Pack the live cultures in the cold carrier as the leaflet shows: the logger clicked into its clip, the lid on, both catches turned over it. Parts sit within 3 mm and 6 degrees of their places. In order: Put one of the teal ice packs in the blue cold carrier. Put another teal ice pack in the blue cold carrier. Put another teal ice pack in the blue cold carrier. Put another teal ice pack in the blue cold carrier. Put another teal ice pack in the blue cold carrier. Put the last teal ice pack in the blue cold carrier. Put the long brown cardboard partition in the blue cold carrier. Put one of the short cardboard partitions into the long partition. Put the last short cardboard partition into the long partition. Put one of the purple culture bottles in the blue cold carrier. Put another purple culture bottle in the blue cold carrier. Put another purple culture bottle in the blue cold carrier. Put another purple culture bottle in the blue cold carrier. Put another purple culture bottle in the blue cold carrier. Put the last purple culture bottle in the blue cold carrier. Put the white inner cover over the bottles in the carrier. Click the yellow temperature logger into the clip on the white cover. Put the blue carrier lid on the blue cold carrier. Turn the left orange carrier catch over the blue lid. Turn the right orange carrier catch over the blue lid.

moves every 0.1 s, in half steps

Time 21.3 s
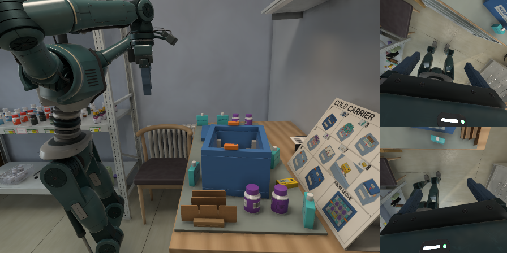C518 R472526423500600499516499401110e421482369 L457516507500600501515500401110e437475577

hold
B502498496
B508494487
B515489474
B523483461
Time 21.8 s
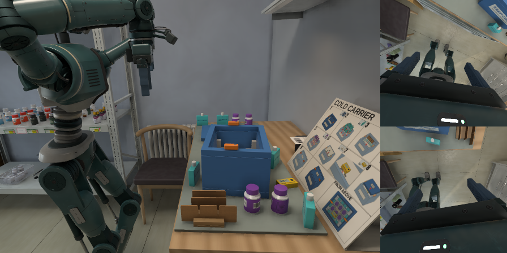C518 R473526416500600499511499401110e420482365 L462516500500600500510500400110e444475573

B530477450
B535473441
B539469432
B542466426
B543464423
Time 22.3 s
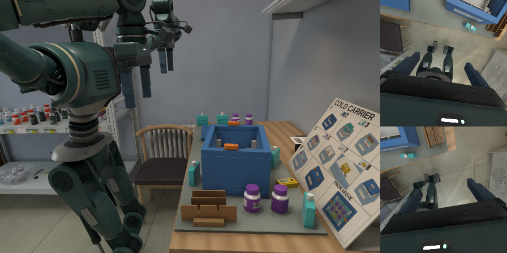C518 R474526384500600499490499401110e411482345 L482516468500600500489500401110e481475542

B544464423
B543465424
B541467428
B537470433
B533474442
